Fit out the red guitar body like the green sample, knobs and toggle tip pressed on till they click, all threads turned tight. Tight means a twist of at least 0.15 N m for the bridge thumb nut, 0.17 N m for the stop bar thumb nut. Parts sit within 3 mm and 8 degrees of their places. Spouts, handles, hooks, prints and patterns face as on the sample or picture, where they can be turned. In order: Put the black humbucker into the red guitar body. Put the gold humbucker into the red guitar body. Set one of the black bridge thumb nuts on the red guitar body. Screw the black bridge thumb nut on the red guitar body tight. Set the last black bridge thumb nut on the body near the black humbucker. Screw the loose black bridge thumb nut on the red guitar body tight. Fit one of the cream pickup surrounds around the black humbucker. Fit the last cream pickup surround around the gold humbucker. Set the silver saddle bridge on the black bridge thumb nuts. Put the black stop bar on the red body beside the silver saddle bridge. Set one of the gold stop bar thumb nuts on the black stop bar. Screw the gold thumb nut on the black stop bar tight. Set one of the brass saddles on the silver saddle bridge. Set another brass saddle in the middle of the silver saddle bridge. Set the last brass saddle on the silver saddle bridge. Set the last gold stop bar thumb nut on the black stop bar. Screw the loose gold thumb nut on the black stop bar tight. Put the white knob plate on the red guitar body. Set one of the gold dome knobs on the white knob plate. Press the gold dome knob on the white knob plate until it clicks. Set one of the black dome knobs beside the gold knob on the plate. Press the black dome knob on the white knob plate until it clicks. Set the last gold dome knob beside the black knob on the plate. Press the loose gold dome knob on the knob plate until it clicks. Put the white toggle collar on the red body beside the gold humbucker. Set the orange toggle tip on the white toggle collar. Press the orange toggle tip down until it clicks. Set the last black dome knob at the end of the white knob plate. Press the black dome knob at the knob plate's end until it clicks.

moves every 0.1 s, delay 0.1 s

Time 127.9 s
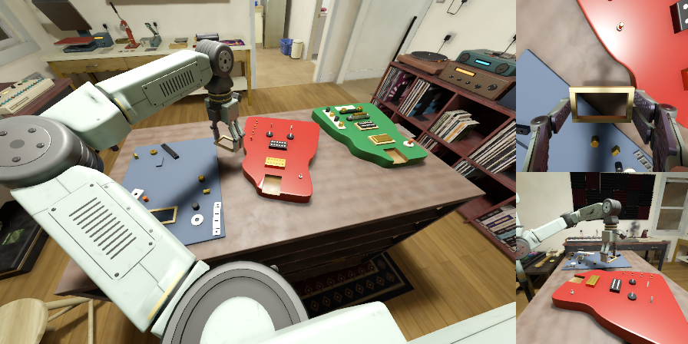C548 R478592371499600500586500448083e427542295 E486548

R550500510501488500500e522508531
R552500511501487500500
R552500510500487500500
R551500510500488499500
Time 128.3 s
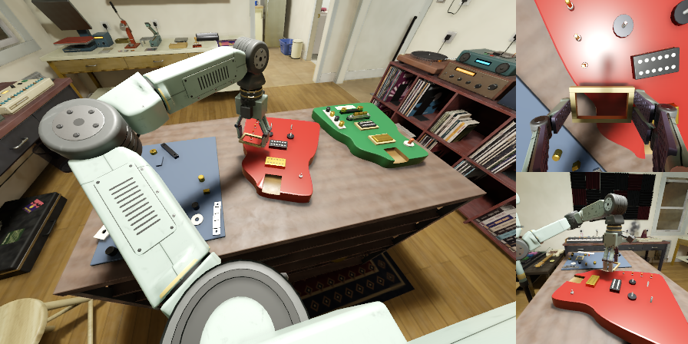C548 R499592375499600500594500465083e438543307 E486548

R547500509501489499500
R543500509501490500500e528503522
R530499506500493500500e519509518
R517500503500496500500e510510512
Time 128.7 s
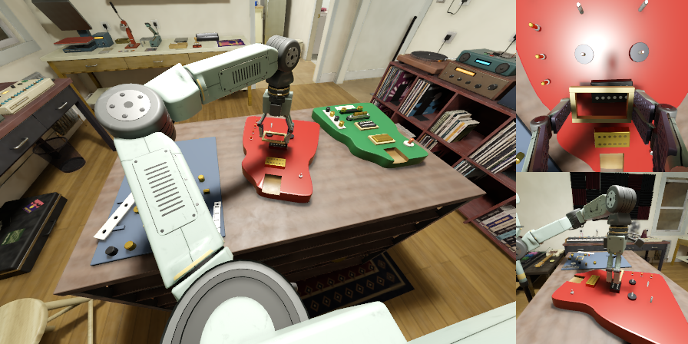C548 R518592379500600500598500479083e450541317 E486548

R506500501500498499500
hold
hold
hold
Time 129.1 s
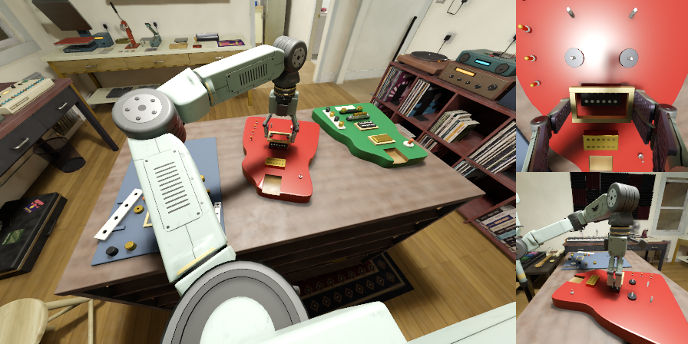C548 R521592379500600500598500482083e453544320 E486548

R499502500
R499505500
R499508500
R500510500
R500513500
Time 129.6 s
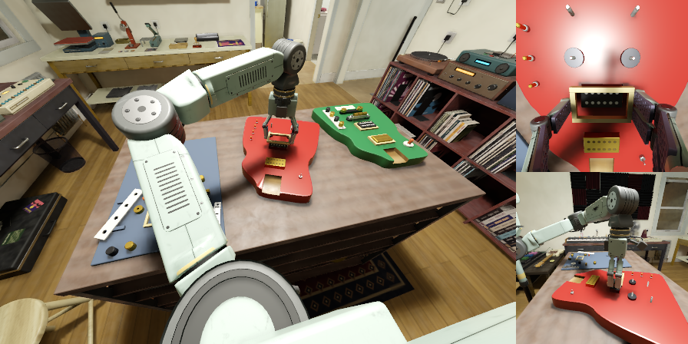C548 R520594379500600500598500482083e453545320 E486548

R500515500
R500515500
R500513500
R500509500
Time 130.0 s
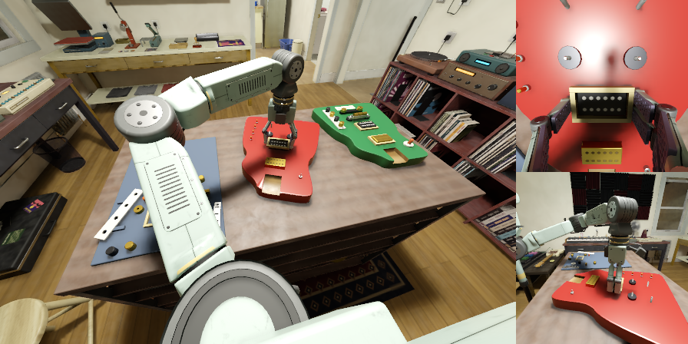C548 R520600379500600500598500482083e452548321 E486548

R500505500
hold
hold
R500501500500500500510
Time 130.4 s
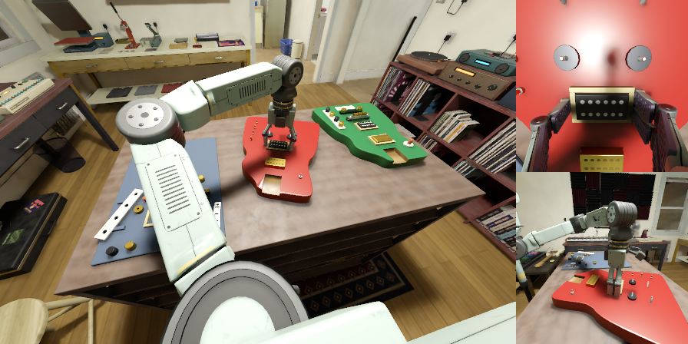C548 R520602379500600500598500482083e452549321 E486548

R500501500500500500508
hold
hold
R500498500
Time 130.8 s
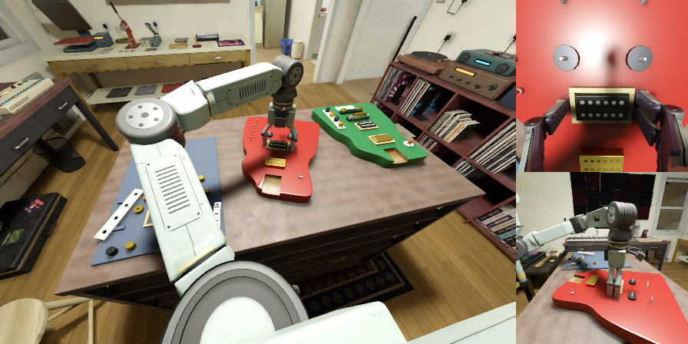C548 R520603379500600500598500482091e452549321 E486548

R500494500
R500487500
R500478500
R495476496500502500500
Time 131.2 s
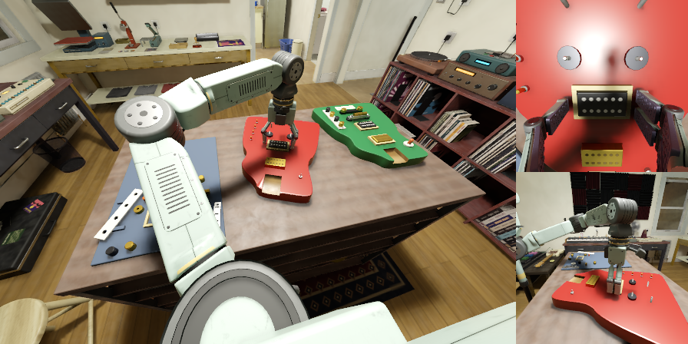C548 R520599379500600500598500482091e452548321 E486548

R486483490500506500500
R475492481500510500470
R465497473500514500500
R459499468500516500500
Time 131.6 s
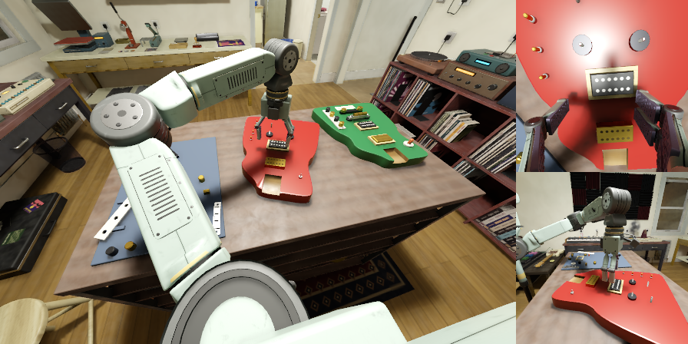C548 R513593374500600500596500472089e447545316 E486548

R455500465500517500500
R455501465499517500500
R454501465499518500500e463515461
R455500465499518500500
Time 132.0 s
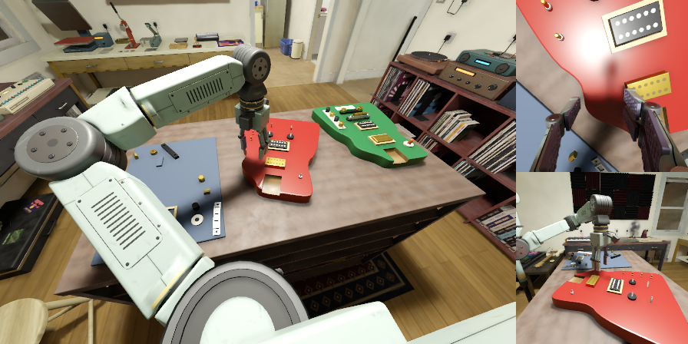C548 R495593360500600501586500450061e430547302 E486548

R454500465499518501500
R456500466499517501500e475500450
R455501465499517501500e478498446
R455500464499518500500e481499443
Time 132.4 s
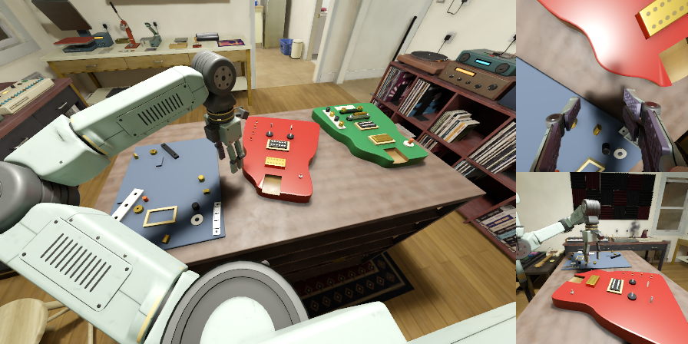C548 R477593345500600501571500430061e418551283 E486548

R455501465499518500500e484503443
R456505466499517500500e490500443
R456510466499517500500e492504441
R456514465500517500500e497505441
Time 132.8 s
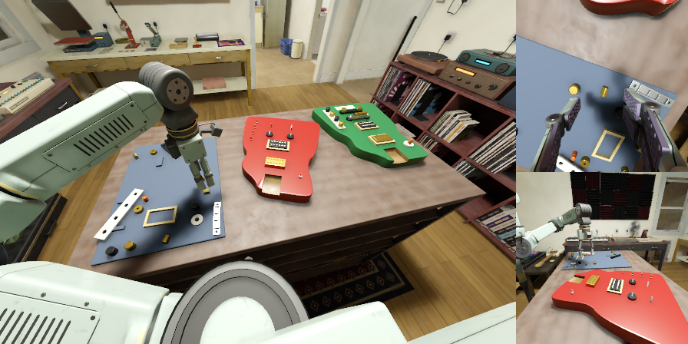C548 R458594330500600500551500414061e411552259 E486548

R456515466500517501500e500507443
R456512466499517501500e505502446
R458506468499517501500e508500450
R467502474499514500500e507503463
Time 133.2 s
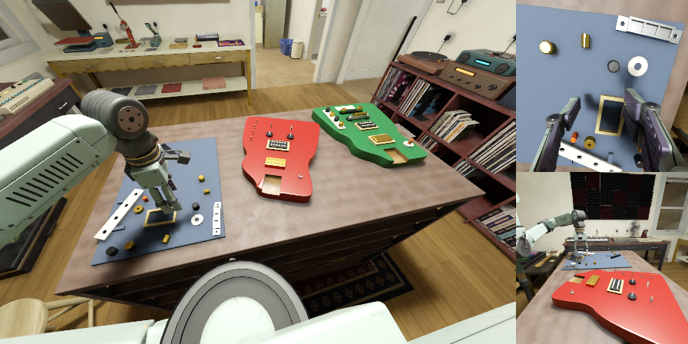C548 R440599316500600500528500404061e410554235 E486548

R480500484500508500500e504506479
R489500492500504500500e502504491
hold
hold
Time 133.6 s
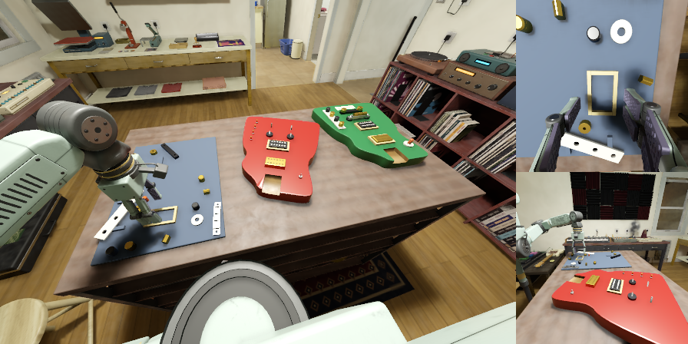C548 R432599310501600501517500402061e413556223 E486548

hold
R499502500
R498505499500501500500
R499511499
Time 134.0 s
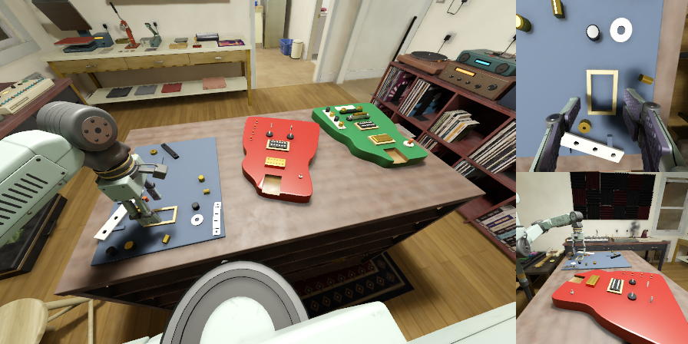C548 R431600310500600500517500402061e413556223 E486548

R500516500
R500519500
R500519500
R500513500
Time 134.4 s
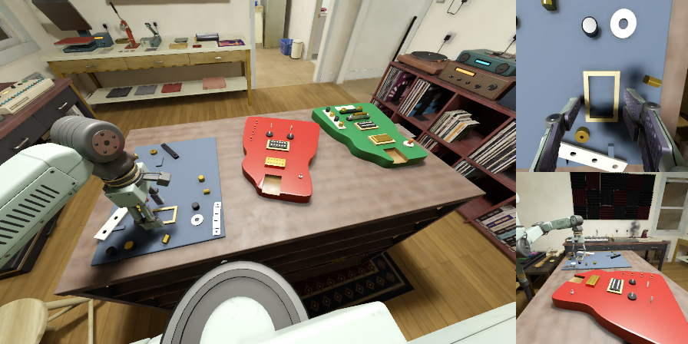C548 R431607310500600500517500401061e412559223 E486548

R500507500
hold
R500501500
R500500500500500500460
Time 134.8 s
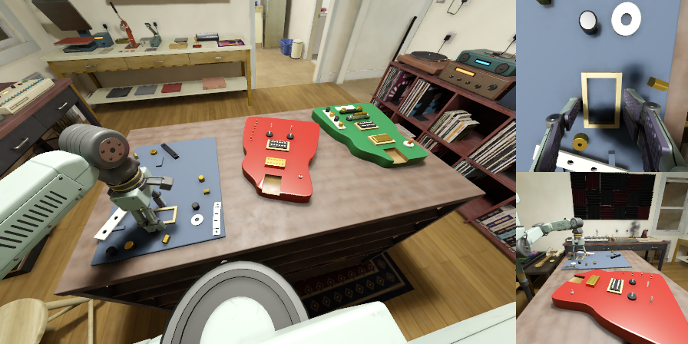C548 R431610310500600500517500401061e412561222 E486548

R500500500500500500460
R500500500500500500460
R500500500500500500460
R500500500500500500490
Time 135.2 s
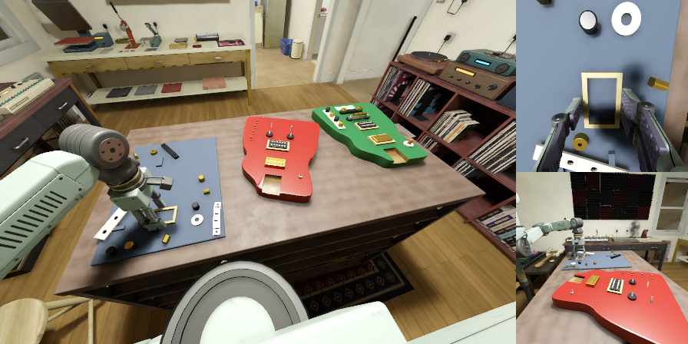C548 R431610310500600500517500401052e412561222 E486548

R500500500500500500490
R500500500500500500490
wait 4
R500497500
R500493500
